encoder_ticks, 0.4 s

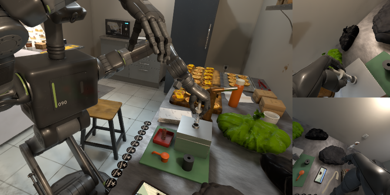R joints 139 5 -78 70 -87 104 -114, 436 46 501, 0 0 -100, 100 0 0, 96, tips 15 -12 123, 21 106 124, 4 106 125, -13 107 122, -28 104 102. L joints -39 120 45 114 65 -69 74, 510 356 203, 5 12 -99, -94 -33 -9, 14, tips 15 -30 124, 24 -60 126, 7 -59 126, -10 -43 56, -22 -42 51. Torso joints 246. Base. Camera 716 -326 606, -53 71 -46, 78 62 7
3628,2105,1161,2846,1054,3235,754,96,15,-12,123,21,106,124,4,106,125,-13,107,122,-28,104,102,1601,3410,2564,3346,2788,1268,2890,14,15,-30,124,24,-60,126,7,-59,126,-10,-43,56,-22,-42,51,246,0,0,2048

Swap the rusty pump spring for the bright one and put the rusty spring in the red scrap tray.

3629,2105,1161,2846,1054,3235,754,96,15,-12,123,21,106,124,4,106,125,-13,107,122,-28,104,102,1593,3409,2558,3351,2771,1276,2903,0,15,-42,121,23,-54,124,6,-52,123,-10,-43,56,-21,-41,51,246,0,0,2048
